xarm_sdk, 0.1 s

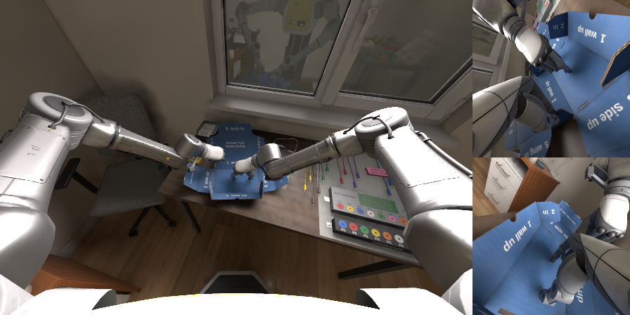R 594 -28 18, 15 1 -99, 6 100 2, 41, tips 12 11 134, 16 88 135, 7 47 77, -11 44 68. L 666 106 70, 45 14 -88, -12 99 10, 0, tips 17 -41 134, 18 -54 135, 7 -49 68, -11 -46 60. Base. Head 0 49. Camera 133 1 706, 66 0 -75, 0 -100 0
right.set_servo_cartesian([594.0, -27.8, 18.3, 179.1, 8.7, 176.6])
right.set_gripper_position(333)
right.move_thumb(12.0, 10.5, 133.6)
right.move_index(16.3, 87.9, 135.4)
right.move_middle(7.0, 46.9, 76.8)
right.move_ring(-10.6, 43.9, 68.2)
left.set_servo_cartesian([665.7, 105.5, 69.6, 173.5, 27.4, -176.2])
left.set_gripper_position(0)
left.move_thumb(17.0, -40.9, 134.0)
left.move_index(18.2, -53.8, 135.2)
left.move_middle(7.2, -48.5, 67.6)
left.move_ring(-10.8, -46.4, 60.0)
base.move(0.0, 0.0, 0.0)
head.move(-0.1, 48.7)

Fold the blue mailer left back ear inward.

right.set_servo_cartesian([593.3, -30.7, 7.3, 179.1, 8.4, 176.4])
right.set_gripper_position(321)
right.move_thumb(12.1, 12.5, 133.6)
right.move_index(16.3, 86.9, 135.4)
right.move_middle(7.0, 46.9, 77.8)
right.move_ring(-10.6, 43.9, 69.2)
left.set_servo_cartesian([652.8, 105.0, 68.1, 172.9, 35.9, -177.5])
left.move_thumb(19.8, -69.3, 121.2)
left.move_index(24.2, -24.9, 120.2)
left.move_middle(7.2, -48.5, 67.5)
left.move_ring(-11.5, -46.0, 60.0)
head.move(0.0, 48.7)
